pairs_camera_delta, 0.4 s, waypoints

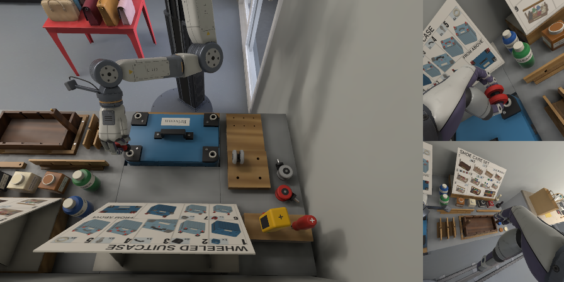R -434 -376 498, -1 49 87, -63 68 -38, 96, tips 15 -12 123, 21 106 124, 4 106 125, -13 107 122, -28 104 102. L -295 6 685, 0 49 87, 1 -87 49, 31, tips 16 -23 124, 24 -69 125, 7 -68 125, -10 -42 56, -22 -42 51. Base. Camera 723, 1 -49 -87

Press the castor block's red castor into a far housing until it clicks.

R: position x=+0 y=+0 z=+0 | L: position x=+1 y=+5 z=+8 rotation rx=-0.1 ry=-0.3 rz=+0.1 grip=-14 thumb thumb_x=+1 thumb_y=-20 thumb_z=-5 index index_x=-1 index_y=+9 index_z=-2 middle middle_x=-1 middle_y=+10 middle_z=-4 ring ring_x=+0 ring_y=+0 ring_z=+0 little little_x=+1 little_y=+0 little_z=+1 | base forward=+0 left=+0 turn_left=+0.0
